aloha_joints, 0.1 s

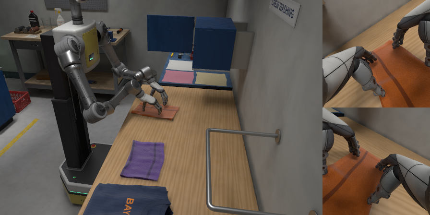R joints 28 30 -69 113 -2 -78 89, 519 -33 847, 4 19 -98, 100 -6 2, 99, tips 9 -6 133, 25 109 135, 7 108 135, -12 109 131. L joints 11 22 -40 114 10 -69 40, 537 89 846, -2 -19 -98, -97 24 -2, 99, tips 9 6 134, 24 -109 135, 7 -108 136, -11 -109 132. Torso joints 826. Base. Camera 808 -1499 1749, -13 85 -51, 99 16 1
[0.191, 0.391, -0.692, 1.985, 0.177, -1.199, 0.699, 0.95, 0.009, 0.006, 0.134, 0.024, -0.109, 0.135, 0.007, -0.108, 0.136, -0.011, -0.109, 0.132, 0.481, 0.520, -1.206, 1.977, -0.034, -1.365, 1.552, 0.95, 0.009, -0.006, 0.133, 0.025, 0.109, 0.135, 0.007, 0.108, 0.135, -0.012, 0.109, 0.131, 0.826, 0.000, 0.000, 0.000]

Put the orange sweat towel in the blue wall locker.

[0.185, 0.386, -0.698, 1.936, 0.176, -1.146, 0.684, 0.95, 0.009, 0.006, 0.133, 0.024, -0.109, 0.135, 0.007, -0.108, 0.136, -0.011, -0.109, 0.131, 0.463, 0.506, -1.211, 1.928, -0.058, -1.327, 1.561, 0.95, 0.009, -0.007, 0.133, 0.025, 0.108, 0.136, 0.007, 0.109, 0.135, -0.012, 0.109, 0.131, 0.826, 0.000, 0.000, 0.000]
